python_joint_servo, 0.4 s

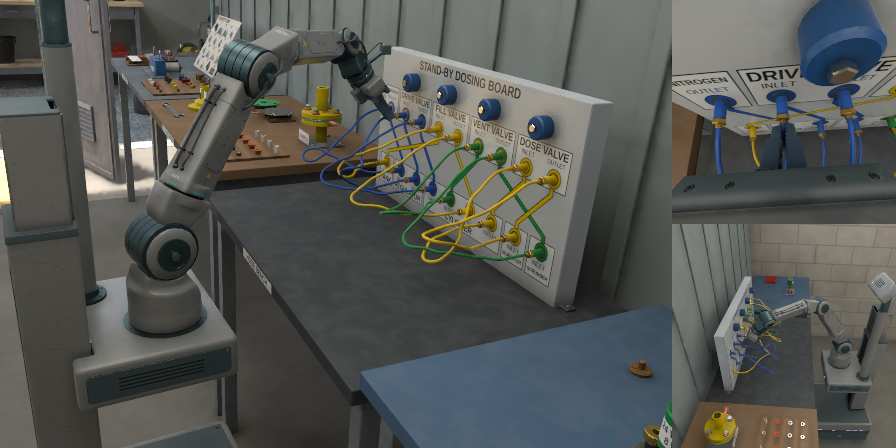R joints -10 27 24 68 -37 56 44, 700 227 248, 63 -3 -77, -5 -100 0, 5. Torso joints 330. Base. Camera -189 -1175 604, 44 82 -37, 89 -46 4
arm.servo_j([-0.176, 0.473, 0.420, 1.191, -0.641, 0.971, 0.767])
arm.gripper.move(0.005)
torso.move(0.330)
base.move(0.000, 0.000, 0.000)

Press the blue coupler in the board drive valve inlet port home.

arm.servo_j([-0.190, 0.524, 0.394, 1.135, -0.681, 0.937, 0.779])
arm.gripper.move(0.000)
base.move(-0.001, 0.000, 0.003)
